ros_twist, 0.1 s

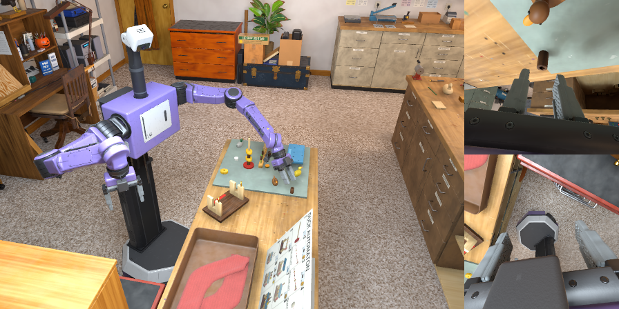R 418 -482 333, 0 0 -100, -57 -82 0, 94. L 742 226 80, 56 -17 -81, 29 96 0, 36. Base. Camera 1206 -1054 1130, -44 70 -56, 85 52 -1

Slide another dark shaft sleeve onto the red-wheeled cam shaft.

right_twist: {linear: {x: 0.000, y: 0.000, z: 0.000}, angular: {x: 0.00, y: 0.00, z: 0.00}}
right_gripper: {position: 0.094}
left_twist: {linear: {x: 0.019, y: -0.007, z: -0.042}, angular: {x: 0.00, y: 0.00, z: 0.00}}
left_gripper: {position: 0.036}
cmd_vel: {linear: {x: 0.000, y: 0.000}, angular: {z: 0.00}}
